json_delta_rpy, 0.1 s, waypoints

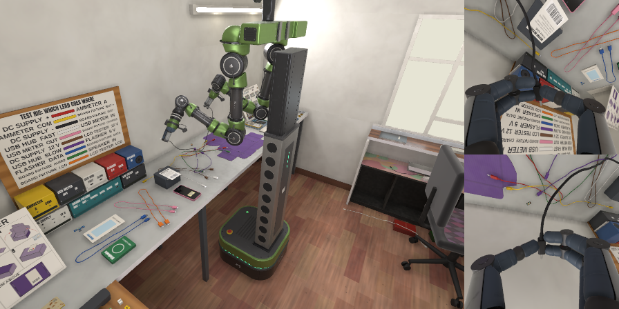R 473 -29 1156, 43 20 -88, -35 93 4, 6, tips 0 -12 127, 12 11 130, -12 11 131. L 398 442 1103, 39 27 -88, -64 77 -4, 5, tips 0 6 127, 12 -17 129, -12 -15 131. Base. Camera -613 1276 1757, 48 -72 -50, -83 -56 2

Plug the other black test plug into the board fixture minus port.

{"right": {"position": {"x": 1.0, "y": 0.3, "z": 0.3}, "rotation": {"roll": 0.3, "pitch": 0.2, "yaw": -0.4}, "grip": 0.00, "thumb": {"thumb_x": 0.0, "thumb_y": 3.5, "thumb_z": -1.9}, "index": {"index_x": 0.0, "index_y": -4.9, "index_z": -2.9}, "middle": {"middle_x": 0.0, "middle_y": -5.0, "middle_z": -2.1}}, "left": {"position": {"x": 1.1, "y": 0.4, "z": -0.3}, "rotation": {"roll": 0.2, "pitch": 0.0, "yaw": 0.4}, "grip": 0.00, "thumb": {"thumb_x": 0.0, "thumb_y": -5.0, "thumb_z": -3.1}, "index": {"index_x": 0.0, "index_y": 2.0, "index_z": -0.2}, "middle": {"middle_x": 0.0, "middle_y": 6.2, "middle_z": -2.9}}, "base": {"forward": -0.3, "left": 0.2, "turn_left": 0.0}}
